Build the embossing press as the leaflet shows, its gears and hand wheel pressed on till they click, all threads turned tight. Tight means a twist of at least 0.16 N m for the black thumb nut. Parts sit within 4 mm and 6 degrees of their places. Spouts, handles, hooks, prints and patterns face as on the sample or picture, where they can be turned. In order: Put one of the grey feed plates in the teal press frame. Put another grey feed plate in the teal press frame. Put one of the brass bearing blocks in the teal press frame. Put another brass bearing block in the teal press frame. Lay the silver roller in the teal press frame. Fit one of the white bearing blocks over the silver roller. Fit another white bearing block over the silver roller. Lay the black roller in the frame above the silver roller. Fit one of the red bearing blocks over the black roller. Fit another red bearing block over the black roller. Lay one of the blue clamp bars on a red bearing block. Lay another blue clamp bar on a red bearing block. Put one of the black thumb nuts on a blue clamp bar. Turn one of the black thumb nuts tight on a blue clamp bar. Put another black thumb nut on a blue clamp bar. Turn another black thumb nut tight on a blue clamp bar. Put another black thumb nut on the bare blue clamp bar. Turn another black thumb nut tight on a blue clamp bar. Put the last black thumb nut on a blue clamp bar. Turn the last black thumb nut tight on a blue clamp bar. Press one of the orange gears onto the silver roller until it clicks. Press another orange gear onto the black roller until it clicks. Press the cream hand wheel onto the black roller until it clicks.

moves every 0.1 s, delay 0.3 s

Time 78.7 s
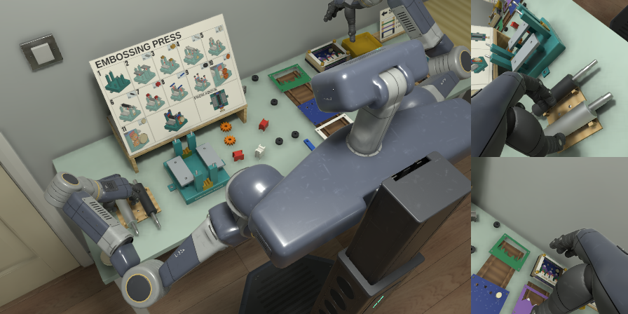C554 R580695518500600500449500586096t515488623i521606624m504606625r487607622l472604602e649693472 L419761402491598515414500448041t515481624i523425625m506425626r491460566l479461560e451727333

hold
hold
L501501499
L501504499
L501509499500501500500
L501512499e500501500
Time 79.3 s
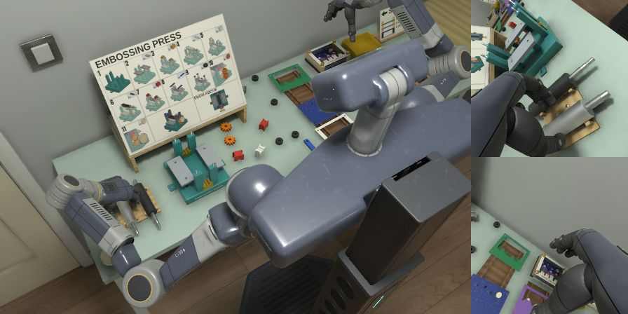C554 R580695518500600500449500586096t515488623i521606624m504606625r487607622l472604602e649693472 L419763402491598515414500448041t515481624i523425625m506425626r491460566l479461560e451728333

L501513499
L500512499
L501509499
L501506499
hold
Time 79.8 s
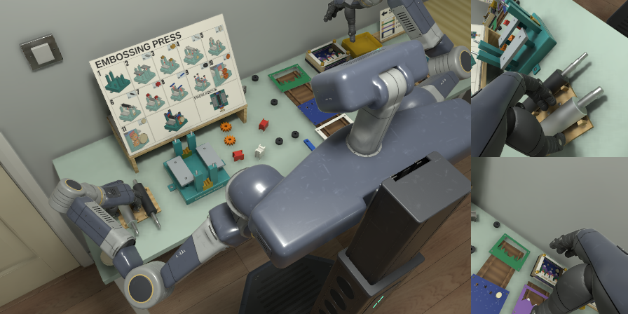C554 R580695518500600500449500586096t515488623i521606624m504606625r487607622l472604602e649693472 L419769402491599515414500449041t515481624i523425625m506425626r491460566l479461560e452729333

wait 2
Lt500495500i500504500m500506500
hold
Li500504500m500506500
Lt500496500i500504500m500506500
Li500504500m500506499
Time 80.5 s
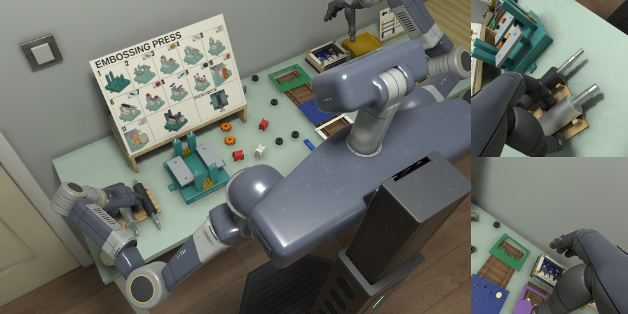C554 R580695518500600500449500586096t515488623i521606624m504606625r487607622l472604602e649693472 L419771402491599515414500449039t515480624i523426625m506426626r491460566l479461560e453731333

Lt500499500i500504500m500500499
Lt500501500i500504500
Lt500496499i500501500m500503499
Lt501485497i499505499m499509498r499500498l500500498
Lt502476493i499510497m499512496r500500497
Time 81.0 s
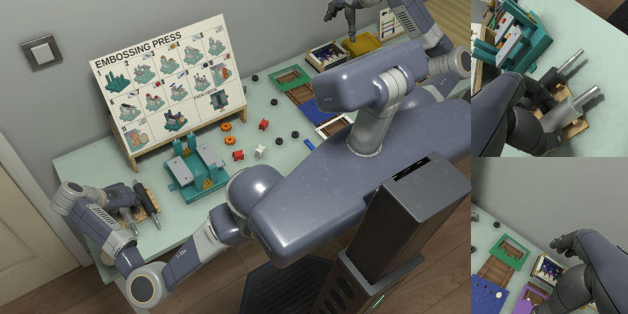C554 R580695518500600500449500586096t515488623i521606624m504606625r487607622l472604602e649693472 L419771402491598515414500449029t515476625i523432625m507433626r491460566l479461560e453730333

Lt503474492i499512496m499513495r500500497l501500497
Li499513496m500514495r500500497
Lr500500497l501500498
Lt502475492r500500497l500500498
Lr500500497l500500498
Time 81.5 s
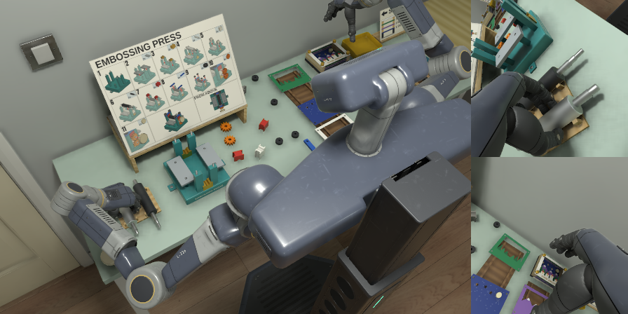C554 R580695518500600500449500586096t515488623i521606624m504606625r487607622l472604602e649693472 L419771402491599515414500449025t515474624i524433625m506433625r490460564l479461557e453730333

hold
L501497500r500499497l500499498
L502492501
L505485503499500499500
L512477506498500499500r499499499l500499498
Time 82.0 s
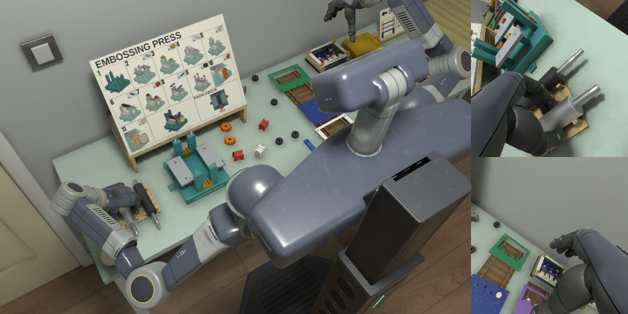C554 R580695518500600500449500586096t515488623i521606624m504606625r487607622l472604602e649693472 L419771402491598515414500449025t515474624i524434625m507434625r491460559l479461554e453731333

L520470512497500499500
L528465518497500498500e492490506
L536463523496500497500r500499499e489488510
L541463526495500496500e487485513
L543464528494500496500e483477515
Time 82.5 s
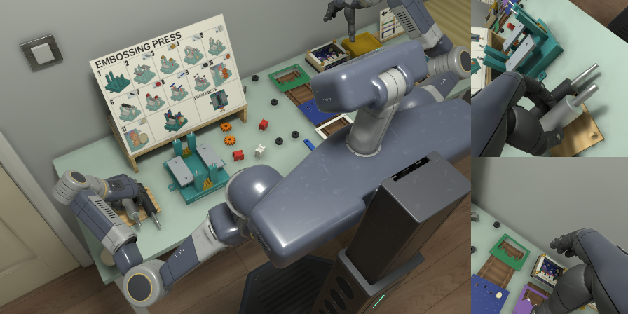C554 R580695518500600500449500586096t515488623i521606624m504606625r487607622l472604602e649693472 L424762405493599512414500449025t515474624i524434625m507434626r490459557l478459551e451728334

L543465528494500496500e483475519
L543465527494500496500e485479526
L543465528495499496500e487482530
L542467527495499496500e488480534
L538474524495500497500e491483533
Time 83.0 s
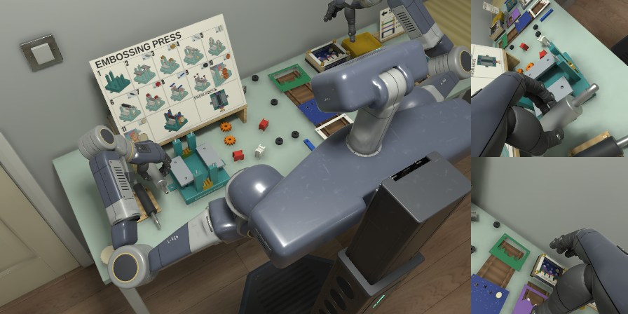C554 R580695518500600500449500586096t515488623i521606624m504606625r487607622l472604602e649693472 L446743419499600501414500449025t515474624i524434625m507434626r490458556l478459551e444718341

L532486520496500497500e495489528
L523503514497500498500
L514520508
L507529504500500499500
L502531500
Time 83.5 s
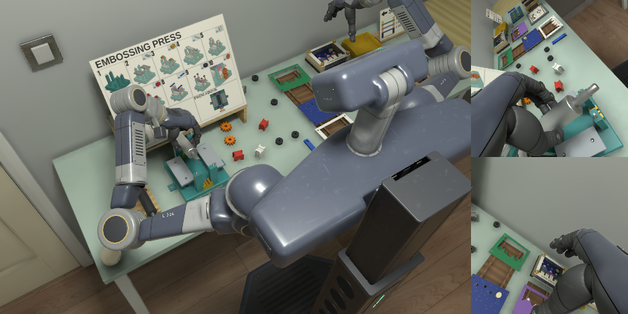C554 R580695518500600500449500586096t515488623i521606624m504606625r487607622l472604602e649693472 L467729433505599491414500449025t515474624i524434625m507434626r490458556l478459551e438709358

L500526499
L500517498e503507496
L501508499
hold
L500499499
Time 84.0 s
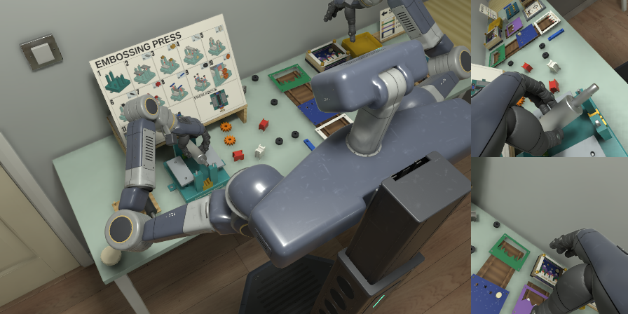C554 R580695518500600500449500586096t515488623i521606624m504606625r487607622l472604602e649693472 L471743436506599489414500449025t515474624i524434625m507434626r490458556l478459551e441717359

hold
Lt503475492m499514494r500499500l500499500
hold
hold
L500499498
hold
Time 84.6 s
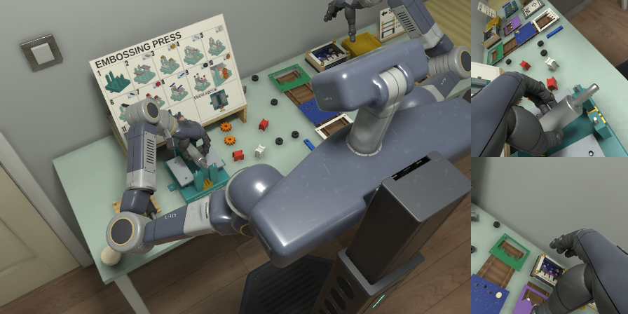C554 R580695518500600500449500586096t515488623i521606624m504606625r487607622l472604602e649693472 L471745436506599489414500449025t515474624i524434625m507434626r490458556l478458551e441718358

hold
hold
L501500500
L502501500501501500500
L502503500501501501500
L501505499501501501500
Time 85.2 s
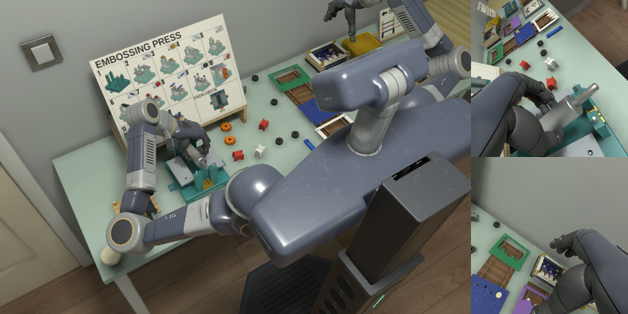C554 R580695518500600500449500586096t515488623i521606624m504606625r487607622l472604602e649693472 L471745436506599489414500449025t515474624i524434625m507434626r490457556l478458551e441718358

L501507499
L500509499
L500511499
L500512499
L500511499
